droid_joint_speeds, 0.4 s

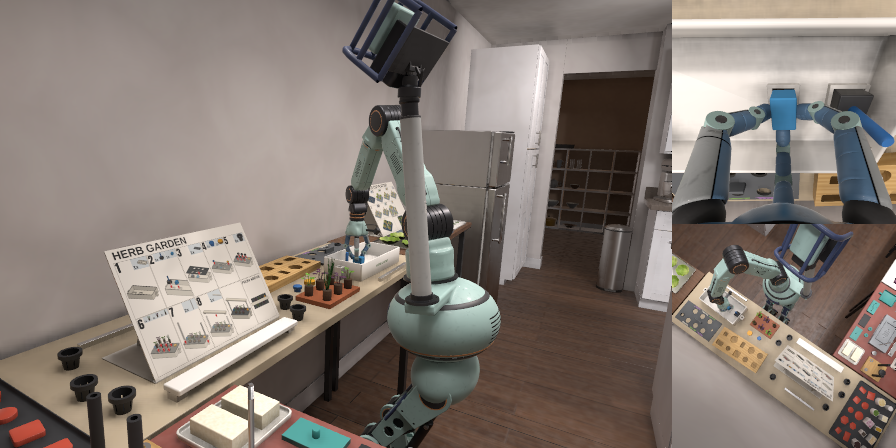R joints 31 21 121 5 33 -94, 329 -216 58, -3 -1 -100, 52 85 -2, 25, tips 0 -22 146, 19 11 145, -15 7 145. Torso joints 275. Base. Camera -456 1254 517, 51 -84 -19, -85 -52 3

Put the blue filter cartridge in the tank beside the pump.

[-0.03, 0.12, -0.03, -0.03, -0.07, 0.06, 0.93, 0.000, 0.000, 0.000, -0.003, 0.001, 0.000, 0.011, -0.004, -0.006, 0.000, 0.000, 0.000, 0.000]
